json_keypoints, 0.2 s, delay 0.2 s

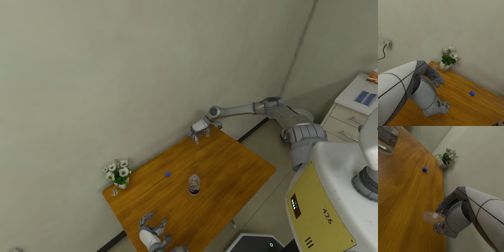R 456 -655 88, 14 -13 -98, 90 44 7, 23, tips 15 30 134, 26 69 136, 7 70 135, -11 46 60. L 620 -103 123, -19 -83 -52, -98 22 0, 46, tips 14 -20 134, 25 -81 135, 7 -82 135, -11 -44 71. Camera 456 247 1017, 4 -74 -67, -100 -5 0
{"right": {"points": [439.2, -638.5, 205.2, 437.0, -664.2, 86.0, 475.7, -645.2, 89.0], "thumb": [15.2, 30.1, 134.2], "index": [26.1, 68.8, 135.8], "middle": [6.8, 70.1, 135.4], "ring": [-11.2, 46.3, 60.3]}, "left": {"points": [643.0, -3.2, 185.0, 588.0, -95.9, 122.9, 652.2, -110.5, 122.7], "thumb": [13.5, -19.6, 133.8], "index": [25.4, -81.4, 135.1], "middle": [6.9, -81.9, 135.0], "ring": [-10.8, -43.7, 71.4]}}

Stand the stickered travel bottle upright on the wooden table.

{"right": {"points": [427.6, -618.7, 194.4, 445.1, -672.2, 87.5, 469.5, -658.8, 88.4], "thumb": [15.2, 38.7, 132.1], "index": [25.4, 64.1, 134.6], "middle": [6.5, 65.7, 133.3], "ring": [-11.1, 45.7, 60.6]}, "left": {"points": [643.2, -3.2, 184.8, 588.0, -95.9, 122.7, 652.6, -110.6, 122.5], "thumb": [13.6, -19.4, 133.7], "index": [25.5, -81.3, 135.1], "middle": [6.8, -82.5, 135.5], "ring": [-10.7, -43.1, 71.0]}}
